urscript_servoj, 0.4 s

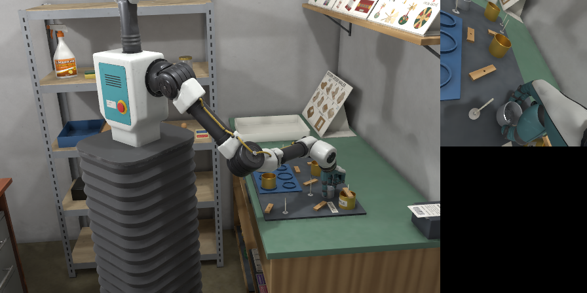R joints 11 40 74 50 -52 -19, 476 -504 36, 1 0 -100, 100 8 0, 42, tips 15 16 124, 24 74 126, 7 73 126, -10 40 66, -21 39 60. Torso joints 428. Base. Camera -968 -1197 850, 71 60 -37, 64 -77 -3
servoj([0.1922, 0.6909, 1.2917, 0.8650, -0.9149, -0.3263])
rq_move(143)
set_thumb([0.015, 0.016, 0.124])
set_index([0.024, 0.074, 0.126])
set_middle([0.007, 0.073, 0.126])
set_ring([-0.010, 0.040, 0.066])
set_little([-0.021, 0.039, 0.060])
set_torso([0.428])
set_base([0.000, 0.000, 0.0000])

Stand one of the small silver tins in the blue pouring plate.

servoj([0.1904, 0.6948, 1.3166, 0.8514, -0.9326, -0.3033])
rq_move(188)
set_thumb([0.016, 0.027, 0.123])
set_index([0.024, 0.069, 0.125])
set_middle([0.007, 0.070, 0.125])
set_ring([-0.010, 0.040, 0.063])
set_little([-0.021, 0.039, 0.057])
set_base([0.000, 0.000, 0.0002])
